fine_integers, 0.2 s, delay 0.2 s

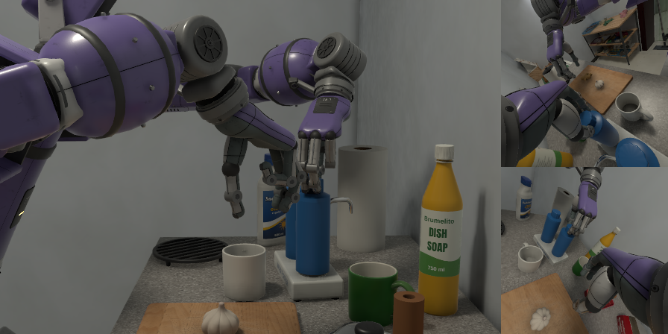R 424 -263 192, 0 0 -100, 88 47 0, 50, tips 15 14 124, 24 79 125, 6 79 125, -10 40 66. L 524 -88 185, -1 -1 -100, 40 91 -1, 25, tips 16 -26 124, 24 -67 126, 6 -66 125, -10 -43 55. Base. Camera 365 -1027 371, 6 98 -17, 100 -6 -1
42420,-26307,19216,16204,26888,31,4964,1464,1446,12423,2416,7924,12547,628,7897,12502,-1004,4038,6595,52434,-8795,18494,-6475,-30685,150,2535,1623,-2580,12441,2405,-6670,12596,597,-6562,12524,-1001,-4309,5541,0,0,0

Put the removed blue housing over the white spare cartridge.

42410,-26284,19218,16203,26895,41,4990,1470,1455,12425,2415,7969,12544,577,7961,12502,-1011,4088,6561,52441,-8681,18394,-876,-31360,-67,3181,1643,-2287,12451,2403,-6937,12601,592,-6957,12527,-998,-4234,5616,-1,2,0
